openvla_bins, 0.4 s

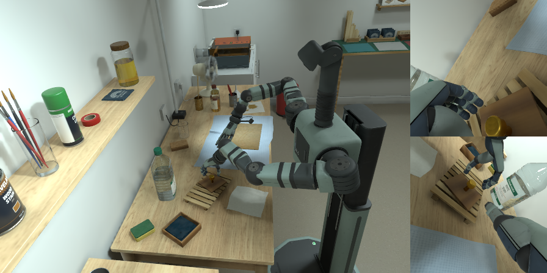R 144 34 1675, 11 84 54, -76 42 -49, 23, tips 46 87 62, 22 118 85, 4 127 88, -15 122 82. L 36 187 1527, 11 83 54, 91 14 -39, 57, tips 12 -5 105, 18 -74 105, 3 -74 105, -11 -74 102. Base. Camera 1858, -10 -83 -54

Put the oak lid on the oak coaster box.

128 128 128 128 128 128 71 128 128 128 128 128 128 128 128 128 128 128 128 129 133 132 130 146 139 146 128 125 128 128 130 128 128 130 128 128 130 128 128 128 128
